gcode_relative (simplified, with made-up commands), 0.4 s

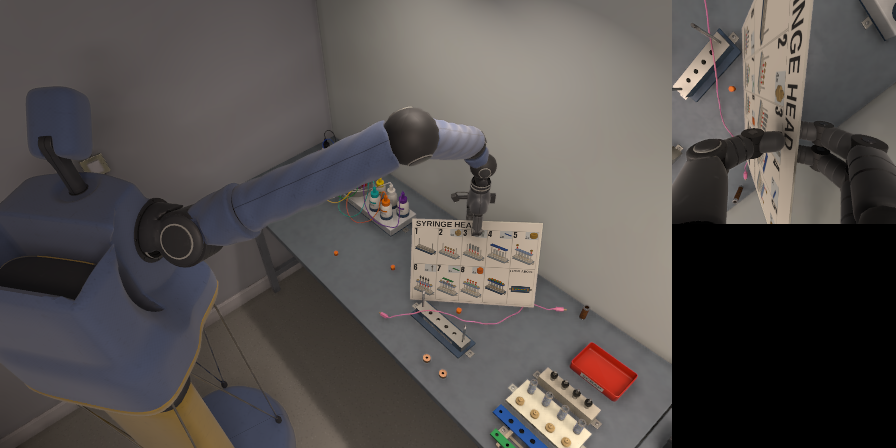R 570 -920 242, -1 0 -100, 100 8 -1, 4, tips 0 -10 158, 15 15 160, -15 16 159. Base. Camera -585 -845 1402, 67 24 -70, 23 -97 -10

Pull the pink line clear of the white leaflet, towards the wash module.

G91 G1 X5.2 Y13.5 Z-0.3 A-0.1 B0.0 C2.3 S0.0
